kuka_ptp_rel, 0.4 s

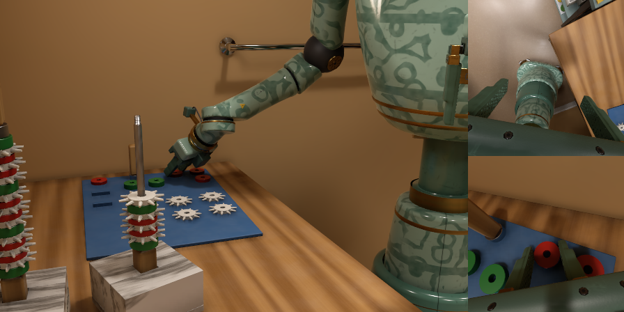R joints -36 1 49 86 145 55 71, -82 -623 24, -27 -65 -71, -92 38 0, 37. L joints 94 12 -109 106 111 -86 119, 349 4 282, 0 0 -100, -1 -100 0, 110. Torso joints 499. Base. Camera 977 -145 393, -92 -28 -28, -29 96 1

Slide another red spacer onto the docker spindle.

R: PTP_REL {A1 -1.23, A2 -0.42, A3 -0.32, A4 3.59, A5 0.39, A6 2.48, A7 -1.83}
R: GRIP(0.3)
L: PTP_REL {A1 0.00, A2 0.04, A3 0.00, A4 0.05, A5 -0.03, A6 0.01, A7 0.00}
